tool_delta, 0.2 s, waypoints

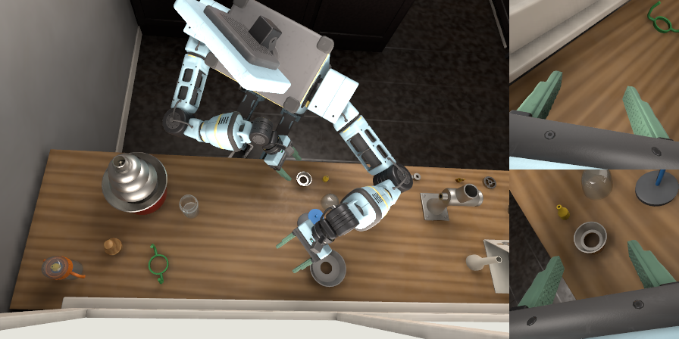R 236 1117 440, 63 71 -31, -45 1 -89, 79. L 193 1029 113, -62 66 -42, -56 -1 83, 75. Base. Camera 2013, 8 93 36, 100 -9 0

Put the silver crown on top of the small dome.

R500498512502500498500 L500500500 B500500500
